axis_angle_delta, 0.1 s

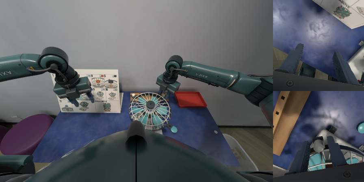R 454 -164 965, 0 0 -100, -72 -69 0, 34. L 354 240 1040, -1 0 -100, 32 -95 -1, 57. Base. Head 0 48. Camera 108 0 1388, 67 0 -74, 0 -100 0

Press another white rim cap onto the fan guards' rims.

right position: 0.0 0.0 0.0; rotation: 0.00 0.99 0.13 0.2
left position: 0.0 0.0 0.0
base: 0.0 0.0 0.0
